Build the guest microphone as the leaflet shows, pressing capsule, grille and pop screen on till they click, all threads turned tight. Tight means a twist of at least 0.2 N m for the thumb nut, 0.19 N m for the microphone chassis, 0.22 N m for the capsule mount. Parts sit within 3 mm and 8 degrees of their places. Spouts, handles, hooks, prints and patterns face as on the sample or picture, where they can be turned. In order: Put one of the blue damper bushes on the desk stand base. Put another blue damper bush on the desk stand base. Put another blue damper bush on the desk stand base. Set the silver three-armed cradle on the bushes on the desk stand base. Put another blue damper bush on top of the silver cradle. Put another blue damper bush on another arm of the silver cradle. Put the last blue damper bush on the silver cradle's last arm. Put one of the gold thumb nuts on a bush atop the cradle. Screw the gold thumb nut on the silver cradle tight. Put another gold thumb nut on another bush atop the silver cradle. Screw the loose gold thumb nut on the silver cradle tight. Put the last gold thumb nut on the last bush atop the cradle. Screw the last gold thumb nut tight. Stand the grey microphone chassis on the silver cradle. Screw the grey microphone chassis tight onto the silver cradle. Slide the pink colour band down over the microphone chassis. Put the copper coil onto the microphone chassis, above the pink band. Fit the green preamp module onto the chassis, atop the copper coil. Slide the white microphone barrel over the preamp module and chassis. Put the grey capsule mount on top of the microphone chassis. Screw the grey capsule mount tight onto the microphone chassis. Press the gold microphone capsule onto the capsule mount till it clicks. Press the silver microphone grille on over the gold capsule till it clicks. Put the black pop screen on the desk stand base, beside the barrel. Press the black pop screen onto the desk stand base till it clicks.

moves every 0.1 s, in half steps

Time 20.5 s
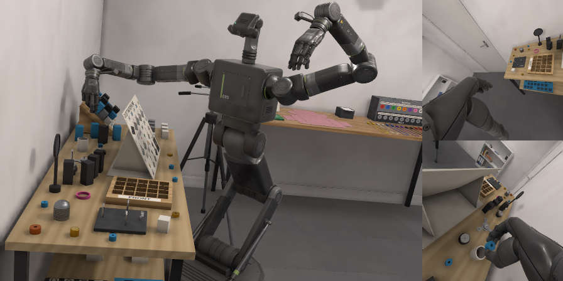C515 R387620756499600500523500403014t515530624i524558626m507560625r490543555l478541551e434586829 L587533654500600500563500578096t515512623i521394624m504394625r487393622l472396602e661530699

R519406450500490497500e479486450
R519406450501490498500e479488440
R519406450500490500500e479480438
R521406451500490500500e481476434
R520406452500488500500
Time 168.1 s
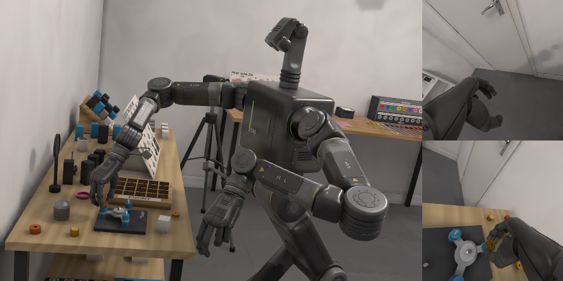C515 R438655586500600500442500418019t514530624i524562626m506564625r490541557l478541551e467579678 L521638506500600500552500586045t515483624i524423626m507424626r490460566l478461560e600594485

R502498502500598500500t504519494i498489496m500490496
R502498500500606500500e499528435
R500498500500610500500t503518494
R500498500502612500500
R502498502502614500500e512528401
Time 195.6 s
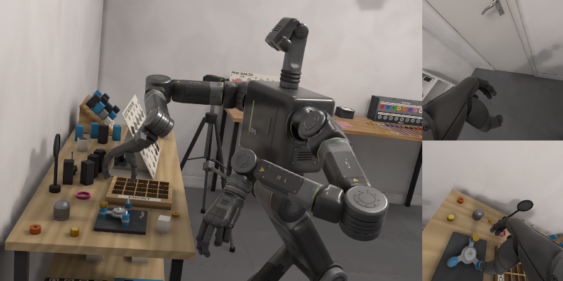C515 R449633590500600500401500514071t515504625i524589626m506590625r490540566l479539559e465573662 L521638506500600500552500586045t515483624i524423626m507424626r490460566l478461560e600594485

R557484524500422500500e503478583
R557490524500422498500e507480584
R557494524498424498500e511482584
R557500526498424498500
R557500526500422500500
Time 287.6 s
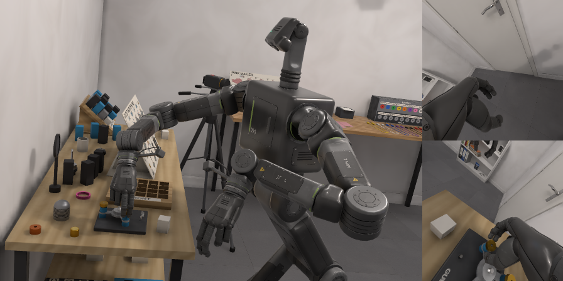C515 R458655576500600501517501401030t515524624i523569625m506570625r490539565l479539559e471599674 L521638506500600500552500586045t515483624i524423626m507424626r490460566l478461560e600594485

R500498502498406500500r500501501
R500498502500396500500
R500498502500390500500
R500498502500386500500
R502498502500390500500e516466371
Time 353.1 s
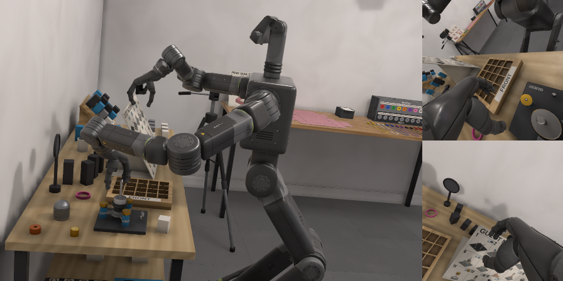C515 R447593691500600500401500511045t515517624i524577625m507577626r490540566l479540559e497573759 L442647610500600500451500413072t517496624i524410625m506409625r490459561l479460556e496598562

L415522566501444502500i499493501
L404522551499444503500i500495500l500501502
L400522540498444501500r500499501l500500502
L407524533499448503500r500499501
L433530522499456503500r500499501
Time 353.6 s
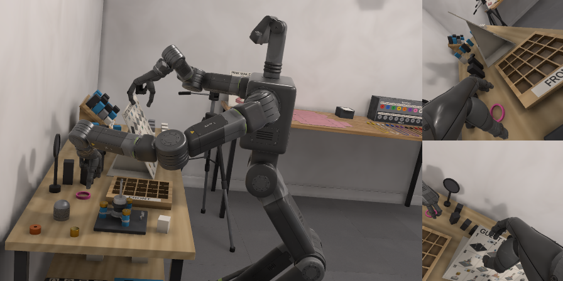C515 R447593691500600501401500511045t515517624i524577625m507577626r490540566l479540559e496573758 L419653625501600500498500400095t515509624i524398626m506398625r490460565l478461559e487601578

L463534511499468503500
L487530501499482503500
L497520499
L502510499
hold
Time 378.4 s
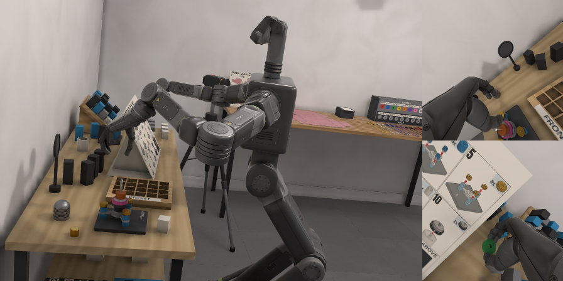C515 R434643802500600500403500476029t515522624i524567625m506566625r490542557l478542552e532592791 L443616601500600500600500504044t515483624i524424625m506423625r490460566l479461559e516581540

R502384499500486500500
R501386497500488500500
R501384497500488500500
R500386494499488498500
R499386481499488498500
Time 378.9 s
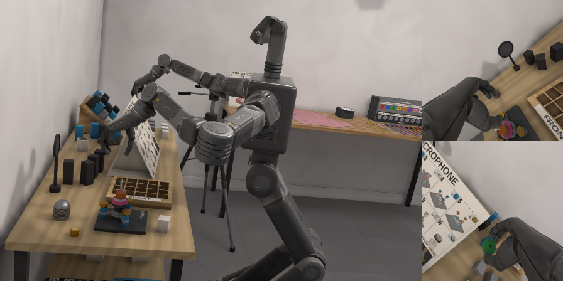C515 R434611801500600500407500464029t515522624i524567625m506566625r490542557l478542552e528580791 L443616601500600500600500504044t515483624i524424625m506423625r490460566l479461559e516581540

R498390468500488500500
R495400448500488500500
R493414431500488500500e477462488
R489432413500486500500
R489448403500488500500
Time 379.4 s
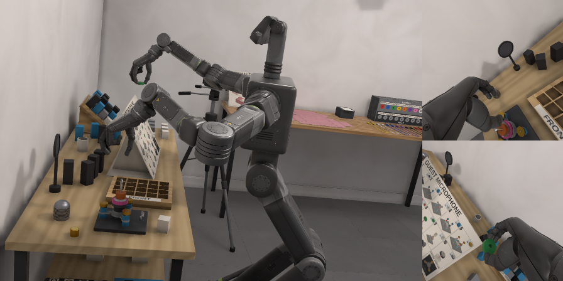C515 R433589789500600500411500455029t515522624i524567625m506566625r490542557l478542552e521570788 L443616601500600500600500504044t515483624i524424625m506423625r490460566l479461559e516581540

R488466394500488500500
R487478393500488500500
R486486389498488501500
R487488388498488501500
R488488390500488500500e468494470
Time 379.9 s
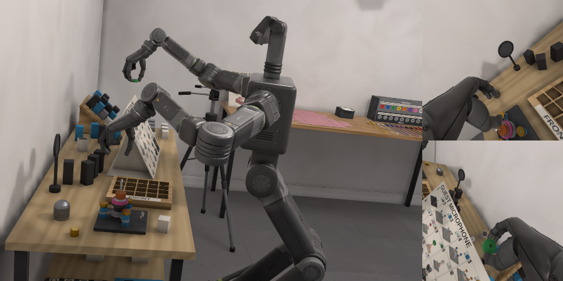C515 R428582759500600500417500444029t515522624i524567625m506566625r490542557l478542552e514570782 L442616601500600500600500504044t515483624i524424625m506423625r490460566l479461559e516581540

R487488388500486500500e466488466
R487488388498486501500e462488462
R486490391498488501500e459496454
R486488391500488500500e459494448
R488488394500488500500
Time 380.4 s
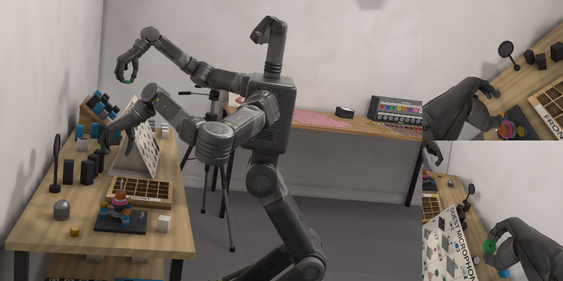C515 R424579730500600500424500435029t515522624i524567625m506566625r490542557l478542552e504568771 L443616601500600500600500504044t515483624i524424625m506423625r490460566l479461559e516581540

R490490409498490501500
R493492431498494501500
R497494462
hold
hold
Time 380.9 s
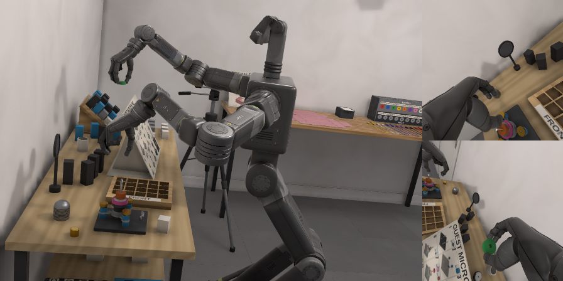C515 R422578715500600500427500432029t515522624i524567625m506566625r490542557l478542552e499567763 L443616601500600500600500504044t515483624i524424625m506423625r490460566l479461559e516581540

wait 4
R503498503
hold
hold
hold
B500500502
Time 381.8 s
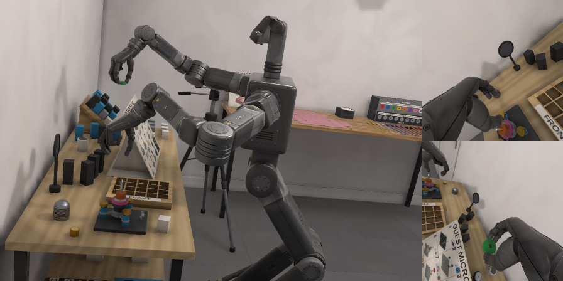C515 R422578715500600500427500432029t515522624i524567625m506566625r490542557l478542552e499567763 L443616601500600500600500504044t515483624i524424625m506423625r490460566l479461559e516581540

B500498510
B500497522
R503498501500498500500 B499495534
B499494545
B499492555
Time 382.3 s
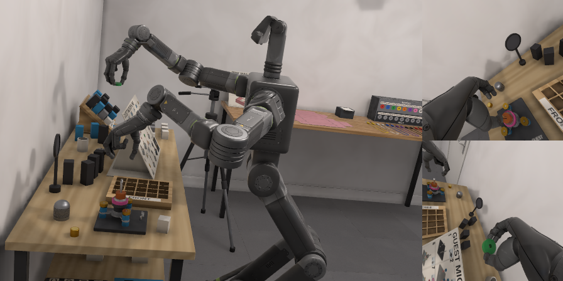C515 R419578703501600500434500425029t515522624i524567625m506566625r490542557l478542552e491567759 L449616592500600500599500513044t515483624i524424625m506423625r490460566l479461559e528581538

B500491563
B500489569
B499489575
B499489579
B499488581
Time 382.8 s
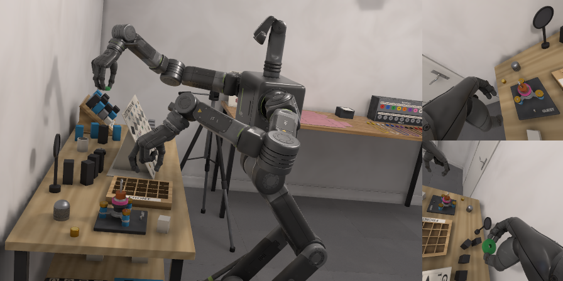C515 R415578670501600500456500410029t515522624i524567625m506566625r490542557l478542552e470567742 L473616570500600500592500538044t515483624i524424625m506423625r490460566l479461559e563581538

B500488581
B500488580
B500489576
B499490572
B499491564
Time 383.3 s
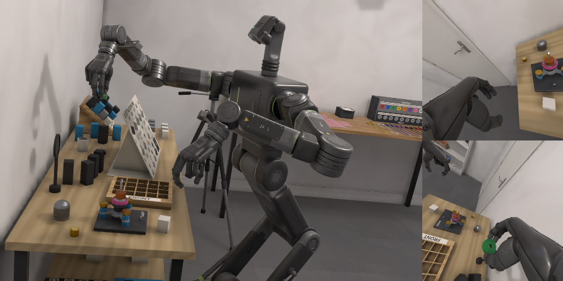C515 R420578633501600500483500401029t515522624i524567625m506566625r490542557l478542552e453567717 L505616553500600500578500563044t515483624i524424625m506423625r490460566l479461559e600581548

B499492556
B499493547
B500495537
B500496526
B500498514
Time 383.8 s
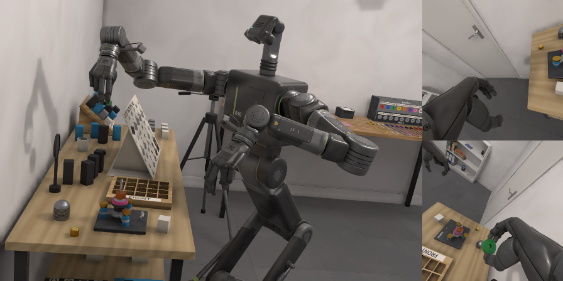C515 R428578615500600500498500400029t515522624i524567625m506566625r490542557l478542552e447567702 L524616549500600500567500574044t515483624i524424625m506423625r490460566l479461559e619581558

hold
hold
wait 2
R500498504
hold
hold
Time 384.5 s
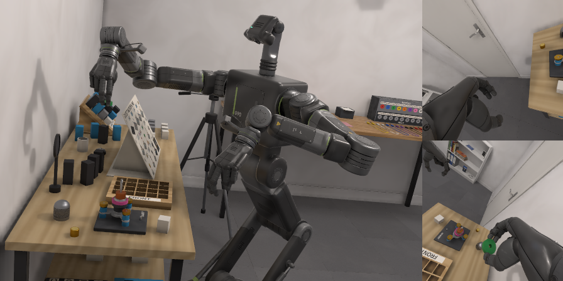C515 R429578613501600500500500400029t515522624i524567625m506566625r490542557l478542552e447567702 L525616548500600500566500575044t515483624i524424625m506423625r490460566l479461559e620581559

hold
R506510496
R514524488
R524544475499498502500
R530560465499496502500
R538576457
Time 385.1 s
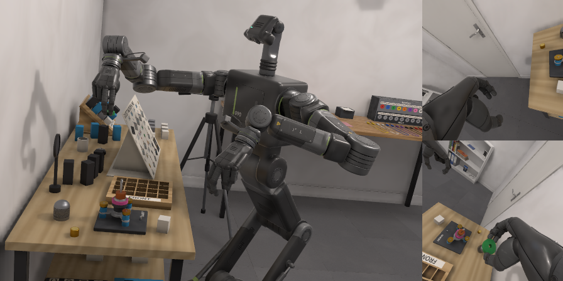C515 R433587608500600500501500400029t515522624i524567625m506566625r490542557l478542552e448572700 L525616548500600500566500575044t515483624i524424625m506423625r490460566l479461559e620581559

R541580455500498500500
R541582455500498500500
R539582454500498500500
R539584454
R539582454498498499500e519534471
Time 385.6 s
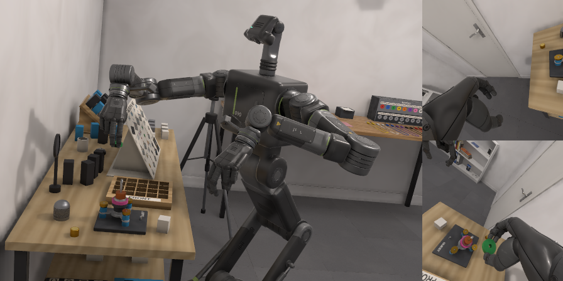C515 R442606596500600501503501400029t515522624i524567625m506566625r490542557l478542552e452583692 L525616548500600500566500575044t515483624i524424625m506423625r490460566l479461559e620581559

R538580457498496499500
R533570464
R524560475499498502500t499506499r500501499
R514544488
R505526498m500497499
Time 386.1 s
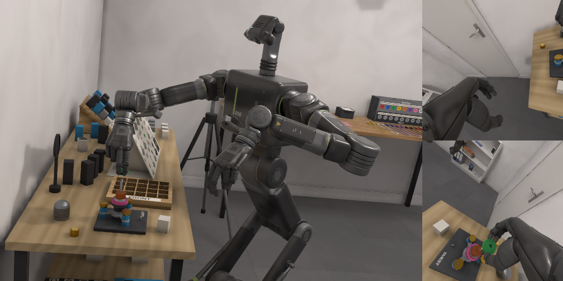C515 R450625586500600500505500400029t514522624i524566625m506566625r490542556l478542552e456590687 L525616548500600500566500575044t515483624i524424625m506423625r490460566l479461559e620581559

R501516503
R498508504
hold
R501498503
hold
hold
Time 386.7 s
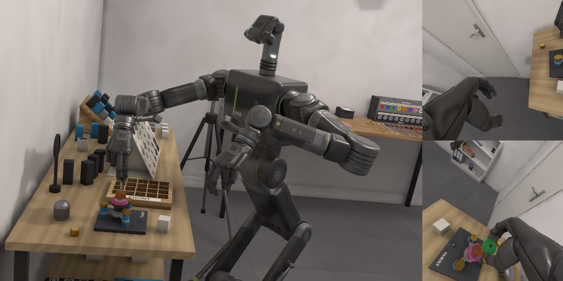C515 R451629586500600500505500400029t514522624i524566625m506567625r490543556l478542551e457592687 L525616548500600500566500575044t515483624i524424625m506423625r490460566l479461559e620581559

Rt501506499
R501498503t502509499i499496500m500496499
R501502503t502509498i499496499
R501506503t501511498i499494499m500494499
R501512503i499493498m499493498
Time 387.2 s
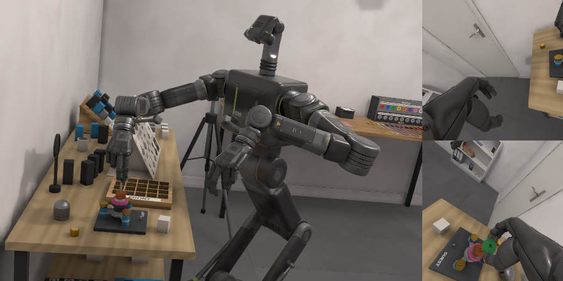C515 R451630586500600500505500400028t515523624i524566625m507566626r490543556l478542551e457592687 L525616548500600500566500575044t515483624i524424625m506423625r490460566l479461559e620581559

R501512503
hold
hold
hold
R500506504
R500514504
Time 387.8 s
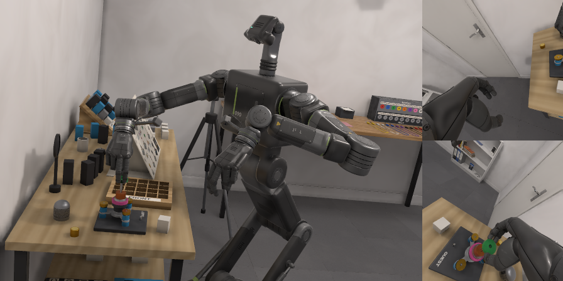C515 R451632586500600500505500400028t514523624i524566625m506566625r490543556l478542551e457593687 L525616548500600500566500575044t515483624i524424625m506423625r490460566l479461559e620581559

R500512504
R501504503
Rt501512498i499495499l500500499
hold
R501498503
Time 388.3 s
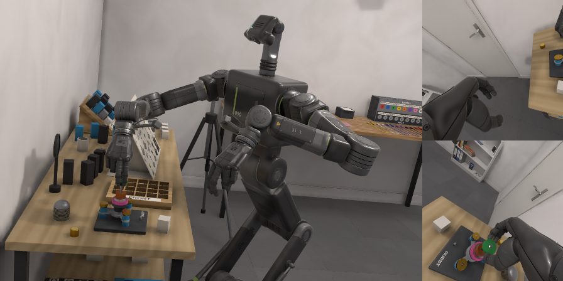C515 R451634586500600500505500400028t514523624i523566625m506566625r490543556l478542551e457594687 L525616548500600500566500575044t515483624i524424625m506423625r490460566l479461559e620581559

R501508503
R501518503
R501526503
R501526503
R500522504
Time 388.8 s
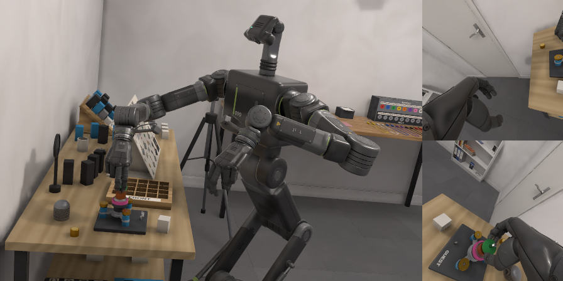C515 R451639586500600500505500400028t514523624i523566625m506566625r490543556l478542551e458597687 L525616548500600500566500575044t515483624i524424625m506423625r490460566l479461559e620581559

R500516504
R501510503
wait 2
Rt502514497i500493498m500493498
Rt501511498i500495499m500494499
R501496503t500504500i500498500m500498500
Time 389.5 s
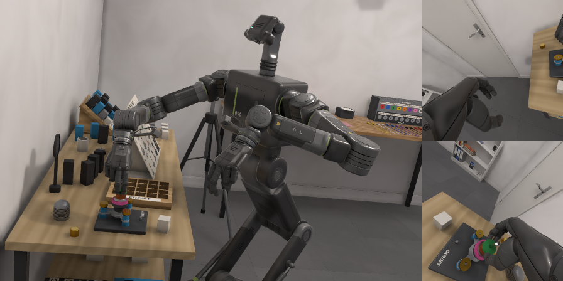C515 R451641586500600500505500400028t514523624i524565625m506566626r490543556l478542551e459598687 L525616548500600500566500575044t515483624i524424625m506423625r490460566l479461559e620581559

R501494503t500499500i499501500m500501500
Rt500499500i499502500
R500492504t500498500i500502500m500502500
R500482504t500498500i500503500m500503500
R498468504t501495500i500507500m500507500r500499501l500499501
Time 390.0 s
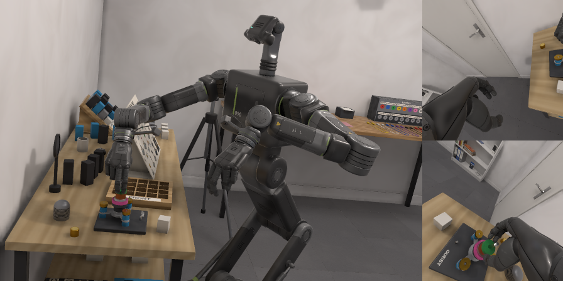C515 R451639586500600500505500400035t514519625i523569625m506569626r490543556l478542551e458597687 L525616548500600500566500575044t515483624i524424625m506423625r490460566l479461559e620581559

R499444502t501497500i500507500m500507499r500497503
R499424502t501499500r500498506l500499504
R502410501e488452493
R501406503i500501500m501501500r500500503l501499506
R501406503r500500502l501500503
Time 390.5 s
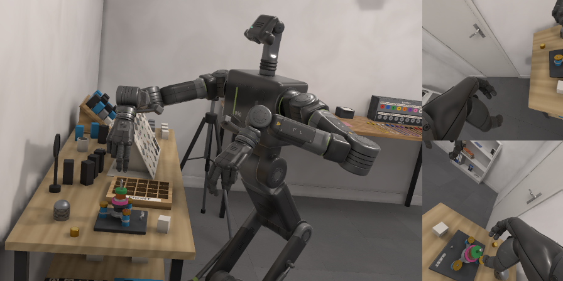C515 R451619586500600500505500400043t515518625i523575625m506576625r490540562l478540557e456588686 L525616548500600500566500575044t515483624i524424625m506423625r490460566l479461559e620581559

R500414504r500500502l500500503
R501430503r500500502l500500502
R501448503r500500502l501499502
R501470503r500500502
hold
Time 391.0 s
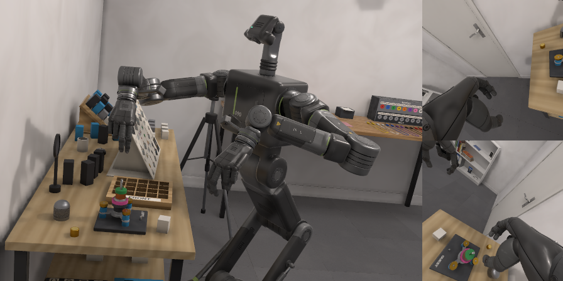C515 R451605586500600500505500400043t515518625i523576625m507576625r490540565l479539560e455580684 L525616548500600500566500575044t515483624i524424625m506423625r490460566l479461559e620581559

hold
hold
B498498501
B494492504
B487484508
B480475513
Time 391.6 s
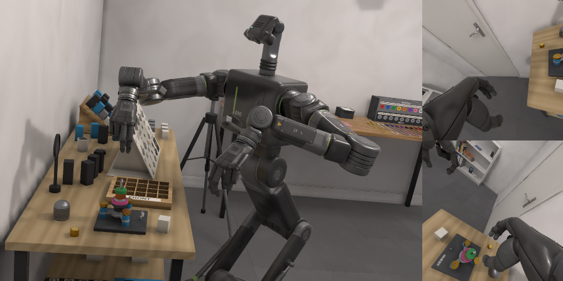C515 R452606588500600500506500400043t515518625i523576625m507576625r490540566l479539560e455580687 L527617551500600501565500576044t515483624i524424625m506423625r490460566l479461559e621581563

B474467517
B469459520
B464454523
B461449526
B459447527
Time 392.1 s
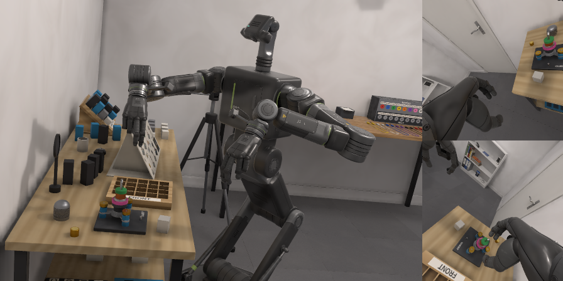C515 R458606606500600500512500401043t515518625i523576625m507576625r490540566l479539560e454580706 L535616574500600500560500580044t515483624i524424625m506423625r490460566l479461559e629581595

B458444528
B458445528
B459446527
B461450525
B464453524
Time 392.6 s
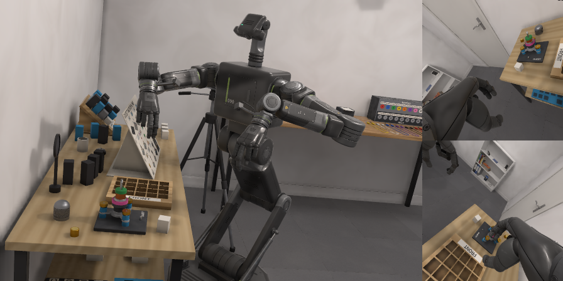C515 R465606634500600500523500403043t515518625i523576625m507576625r490540566l479539560e451580731 L545616610500600500551500586044t515483624i524424625m506423625r490460566l479461559e636581638

B469460521
B474466517
B480475513
B486483509
B493492504
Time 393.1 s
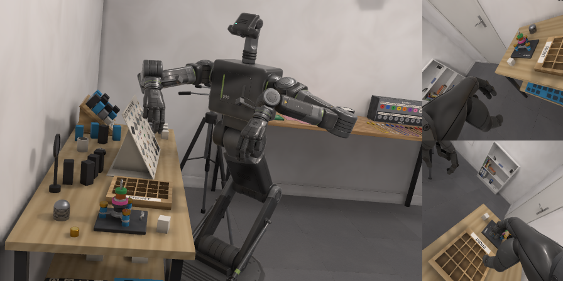C515 R468605649500600499529500404043t515518625i523576625m507576625r490540566l479539560e449580745 L549615630500600500546500589044t515483624i524424625m506423625r490460566l479461559e638581663

hold
hold
hold
hold
hold
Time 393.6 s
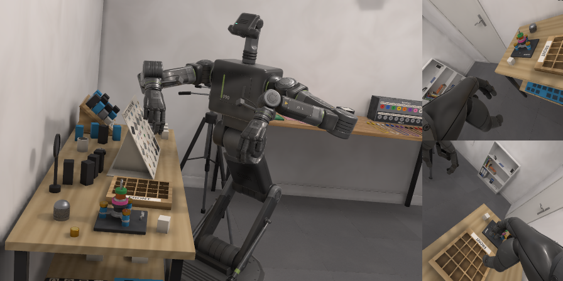C515 R468606648500600500529500404043t515518625i523576625m507576625r490540566l479539560e448580745 L550616630500600500546500589044t515483624i524424625m506423625r490460566l479461559e638581664

hold
hold
hold
R495478506500502500500t500499500i500501500m500501500
R487456517500504500500t500494500i500507500m500507500
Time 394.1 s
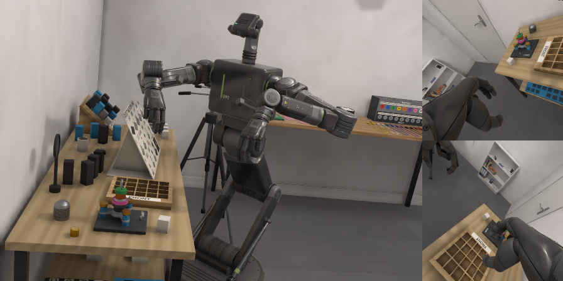C515 R468605649500600500529500404044t515517625i523576625m507576625r490540566l479539560e448580745 L549616630500600500546500589044t515483624i524424625m506423625r490460566l479461559e638581664

R466446542500506500500t500488500i500512500m500512500 L499496504
R445452566500508500500t500484500i500515500m500515500
R426466584500510500500t500483500i500516500m500516500
R424482590501510498500t500487500i500513500m500513500
R424492590501510498500
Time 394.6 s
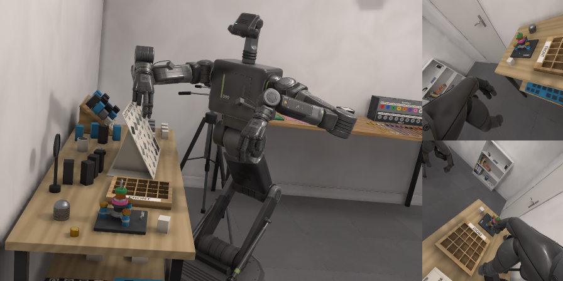C515 R454595665500600500521500402088t515496625i524599626m507598625r490540566l479539560e438578759 L549616631500600500546500589044t515483624i524424625m506423625r490460566l479461559e638581664

R422494589500508500500e457504586
R422498589500508500500
R421498591500510500500
R421498593501510498500
R421498593501508498500
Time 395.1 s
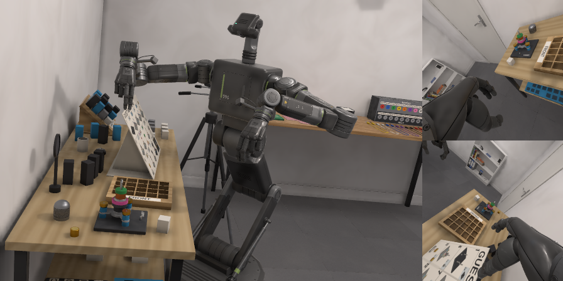C515 R433595688500600500513500401093t515493625i524601626m507601625r490540566l479539560e428580782 L549616630500600500546500589044t515483624i524424625m506423625r490460566l479461559e638581664

R421498591500508500500
R423500587502510501500
R423498587502510501500
R422498589500508500500e498492579
R424498590500508500500e500488576
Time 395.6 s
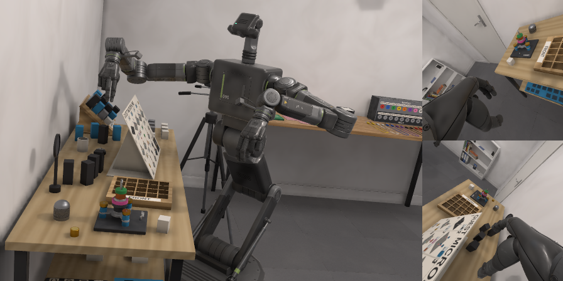C515 R413595711500600500505500400093t515493625i524601626m507601625r490540566l479539560e426580803 L549616630500600500546500589044t515483624i524424625m506423625r490460566l479461559e638581664

R424498590500510500500
R422500592500510500500
R423502587500510500500
R423512587503510500500
R426526584503510500500
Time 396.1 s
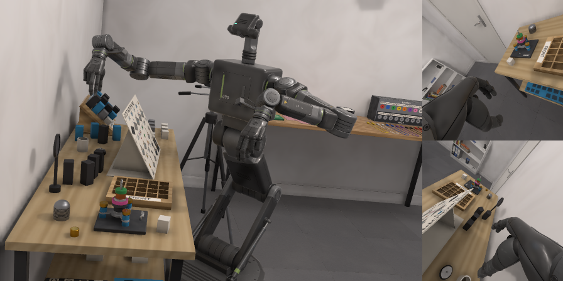C515 R392596734500600500496500400093t515493625i524601626m507601625r490540566l479539560e428578818 L549616631500600500546500589044t515483624i524424625m506423625r490460566l479461559e638581664

R435548576500508500500
R445568566499508502500
R457590550502510501500
R473602532502510501500e511512528
R488612516500510500500e512516524
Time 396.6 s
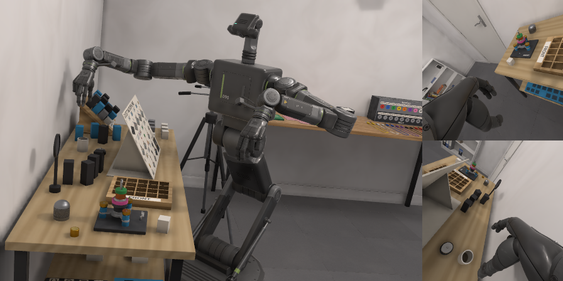C515 R379615749500600500488500401093t515493625i524601626m507601625r490540566l479539560e431580828 L549616631500600500546500589044t515483624i524424625m506423625r490460566l479461559e638581664

R496614505499510502500e509518517
R503614500500508500500
R503610500500508500500
R503594500500508500500
R500570500500506503500
